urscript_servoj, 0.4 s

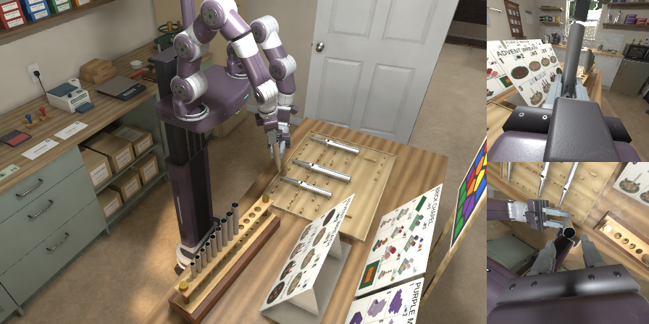R joints 0 10 21 119 33 36 115, 361 -118 387, -3 32 -95, 59 -76 -27, 50. L joints -10 47 83 54 -60 -95 -9, 366 -62 261, 34 -94 4, -93 -35 -10, 25. Torso joints 980. Base. Camera 810 -1109 1147, -38 67 -63, 87 49 0
servoj([-0.0014, 0.1776, 0.3670, 2.0768, 0.5750, 0.6255, 2.0156]) # right
rq_move(120) # right
servoj([-0.1790, 0.8124, 1.4522, 0.9449, -1.0433, -1.6505, -0.1630]) # left
rq_move(187) # left
set_torso([0.980])
set_base([0.000, 0.000, 0.0000])

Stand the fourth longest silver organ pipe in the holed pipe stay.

servoj([-0.0009, 0.1780, 0.3673, 2.0765, 0.5760, 0.6262, 2.0138]) # right
servoj([-0.2102, 0.8641, 1.4375, 0.8929, -1.0701, -1.6856, -0.1918]) # left
rq_move(207) # left
set_base([0.000, 0.000, 0.0004])
